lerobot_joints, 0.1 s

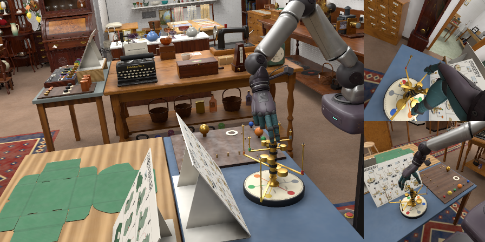R joints 9 34 44 94 15 43 -61, 460 297 227, -14 1 -99, 17 99 -1, 96, tips 15 -12 123, 24 105 124, 6 105 125, -10 40 66, -21 39 60. Torso joints 667. Base. Camera 773 1422 736, -1 -93 -36, -99 5 -9
{"j1.pos": 9.1, "j2.pos": 34.3, "j3.pos": 44.1, "j4.pos": 94.3, "j5.pos": 14.8, "j6.pos": 43.5, "j7.pos": -60.7, "grip.pos": 100, "thumb_x.pos": 15.2, "thumb_y.pos": -11.8, "thumb_z.pos": 122.9, "index_x.pos": 23.8, "index_y.pos": 105.3, "index_z.pos": 124.3, "middle_x.pos": 6.4, "middle_y.pos": 104.9, "middle_z.pos": 125.5, "ring_x.pos": -9.9, "ring_y.pos": 40.3, "ring_z.pos": 65.9, "little_x.pos": -21.2, "little_y.pos": 38.7, "little_z.pos": 59.5, "t1.pos": 667.2, "forward.pos": 0.0, "left.pos": 0.0, "turn_left.pos": 0.0}

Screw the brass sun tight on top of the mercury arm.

{"j1.pos": 10.4, "j2.pos": 33.9, "j3.pos": 44.4, "j4.pos": 94.9, "j5.pos": 15.0, "j6.pos": 43.7, "j7.pos": -61.7, "grip.pos": 88, "thumb_x.pos": 15.2, "thumb_y.pos": 1.7, "thumb_z.pos": 124.4, "index_x.pos": 23.8, "index_y.pos": 93.8, "index_z.pos": 125.3, "middle_x.pos": 6.4, "middle_y.pos": 95.8, "middle_z.pos": 125.0, "ring_x.pos": -9.9, "ring_y.pos": 40.2, "ring_z.pos": 66.0, "little_x.pos": -20.9, "little_y.pos": 39.1, "little_z.pos": 59.5, "t1.pos": 667.2, "forward.pos": 0.0, "left.pos": 0.2, "turn_left.pos": 0.0}
